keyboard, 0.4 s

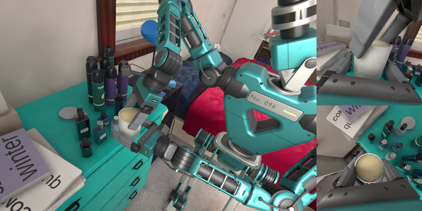R -25 381 416, -41 90 -15, -34 0 94, 73. L -34 430 421, -87 0 50, 50 0 87, 94. Camera 1385, 10 61 79, 99 -17 0

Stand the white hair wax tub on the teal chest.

R> a14 r10 w8 e1 x13 L> d18 s11
